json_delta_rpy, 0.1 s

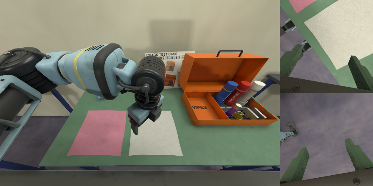R 50 -649 219, 0 -1 -100, -21 -98 1, 68. L 325 -18 224, 0 1 -100, 71 -70 -1, 86. Base. Head 0 44. Camera 148 0 549, 72 0 -70, 0 -100 0

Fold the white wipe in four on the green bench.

{"right": {"position": {"x": 14.0, "y": 13.6, "z": -4.0}, "rotation": {"roll": -0.1, "pitch": 0.0, "yaw": 3.1}}, "left": {"position": {"x": -1.0, "y": 1.8, "z": -4.1}, "rotation": {"roll": 0.0, "pitch": 0.0, "yaw": 1.3}}}
